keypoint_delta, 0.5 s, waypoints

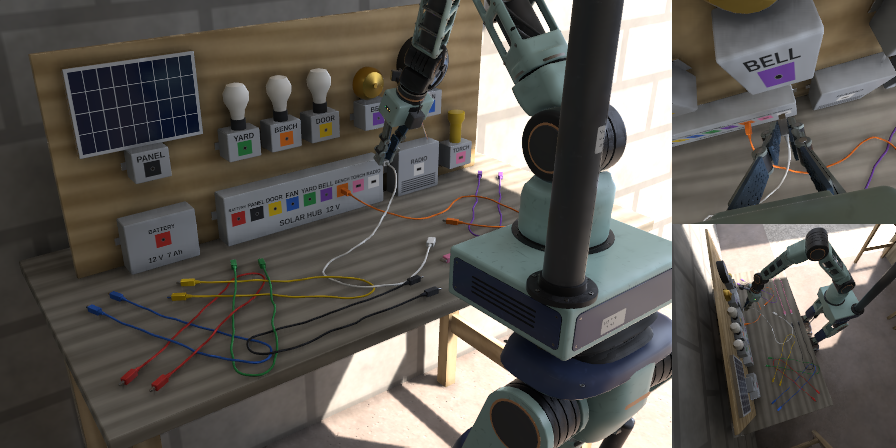R 98 542 1519, -26 88 41, 84 0 54, 15. Base. Camera 684, -1 43 90, 100 3 0

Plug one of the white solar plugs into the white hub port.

R500557502512499508487499492 B500500500
